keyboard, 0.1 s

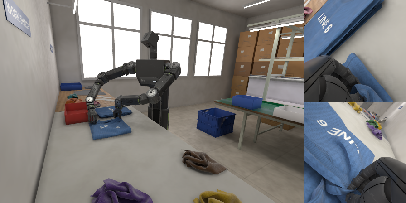R -470 481 1158, 8 98 -15, 49 -17 -86, 1, tips 14 37 103, 18 51 106, 4 49 105, -10 45 103, -23 46 92. L -282 482 1251, 9 98 -16, 49 -18 -86, 1, tips 13 -36 102, 17 -49 105, 3 -50 105, -11 -46 102, -24 -47 92. Base. Camera 514, 1 24 97, 100 -3 0

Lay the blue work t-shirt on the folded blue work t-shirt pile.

R> x1 L> a1 x1
